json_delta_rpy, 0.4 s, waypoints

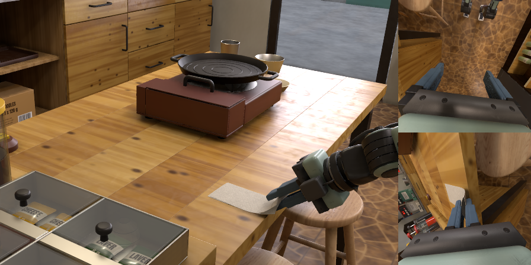R 183 -395 773, 0 -77 -64, 0 64 -77, 11. L 358 -62 961, 0 0 -100, 0 100 0, 94. Camera 979 -118 1250, -80 -46 -39, -51 86 5

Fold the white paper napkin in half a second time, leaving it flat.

{"right": {"position": {"x": 0.3, "y": -2.9, "z": 5.8}, "rotation": {"roll": 4.9, "pitch": 0.1, "yaw": 0.0}, "grip": 0.00}, "left": {"position": {"x": 0.0, "y": 0.1, "z": -0.1}}}
